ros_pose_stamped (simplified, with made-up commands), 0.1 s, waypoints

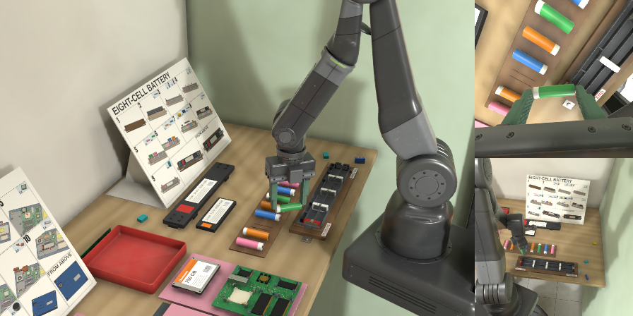R 353 72 76, 0 0 -100, -59 -80 0, 64. Base. Camera -291 1043 842, 56 -67 -49, -77 -64 -1
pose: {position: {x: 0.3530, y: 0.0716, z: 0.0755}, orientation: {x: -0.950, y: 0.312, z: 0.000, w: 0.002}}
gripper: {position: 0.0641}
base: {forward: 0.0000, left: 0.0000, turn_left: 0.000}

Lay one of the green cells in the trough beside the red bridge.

pose: {position: {x: 0.3319, y: 0.0496, z: 0.0762}, orientation: {x: -0.991, y: 0.134, z: -0.001, w: 0.001}}
gripper: {position: 0.0554}
